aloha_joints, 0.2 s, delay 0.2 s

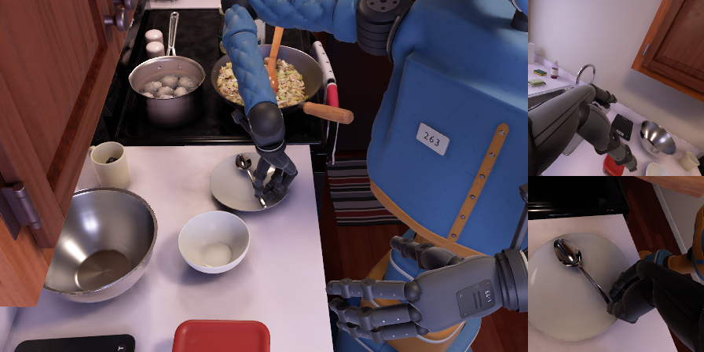R joints 76 78 -106 133 74 -71 -111, 280 -342 36, 46 -7 -88, -86 20 -47, 11, tips 17 33 123, 25 60 124, 6 60 124, -13 42 58. L joints 52 21 -16 113 59 -78 66, 529 75 406, 2 -87 -49, -100 2 -9, 96, tips 17 13 122, 29 -106 124, 6 -107 125, -18 -107 121. Torso joints 477. Camera 864 223 909, -51 -49 -71, -70 72 0
[0.903, 0.372, -0.278, 1.969, 1.030, -1.361, 1.143, 1.00, 0.017, 0.013, 0.122, 0.029, -0.106, 0.124, 0.006, -0.107, 0.125, -0.018, -0.107, 0.121, 1.329, 1.353, -1.858, 2.324, 1.299, -1.238, -1.932, 0.11, 0.017, 0.033, 0.123, 0.025, 0.060, 0.124, 0.006, 0.060, 0.124, -0.013, 0.042, 0.058, 0.477]

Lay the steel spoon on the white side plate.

[0.903, 0.372, -0.278, 1.969, 1.030, -1.361, 1.143, 1.00, 0.017, 0.013, 0.122, 0.029, -0.106, 0.124, 0.006, -0.107, 0.125, -0.018, -0.107, 0.121, 1.340, 1.374, -1.847, 2.357, 1.310, -1.259, -1.926, 0.19, 0.017, 0.029, 0.124, 0.026, 0.064, 0.125, 0.006, 0.064, 0.125, -0.013, 0.040, 0.065, 0.477]
